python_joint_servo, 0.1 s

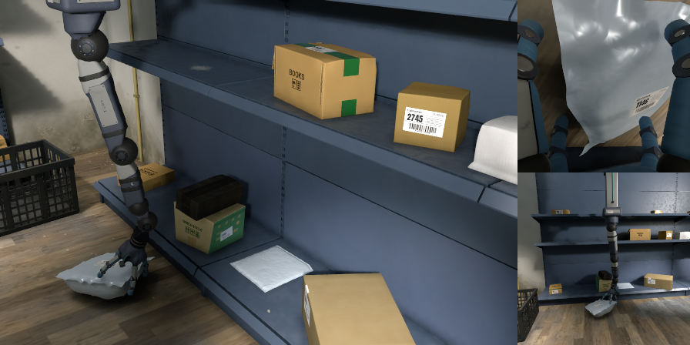R joints 30 6 14 -11 -44 -110, 44 33 120, -29 33 -90, 11 94 31, 150, tips 0 -86 147, 86 0 146, 0 86 146, -86 0 147. Torso joints 12. Base. Camera -548 -1646 1217, 53 76 -38, 82 -58 1
arm.servo_j([0.519, 0.098, 0.246, -0.199, -0.764, -1.920])
arm.gripper.move(0.150)
arm.move_thumb(0.000, -0.086, 0.147)
arm.move_index(0.086, 0.000, 0.146)
arm.move_middle(0.000, 0.086, 0.146)
arm.move_ring(-0.086, 0.000, 0.147)
torso.move(0.012)
base.move(0.000, 0.000, 0.000)

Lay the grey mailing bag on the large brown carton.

arm.servo_j([0.501, 0.091, 0.231, -0.205, -0.740, -1.903])
arm.move_ring(-0.085, 0.000, 0.147)
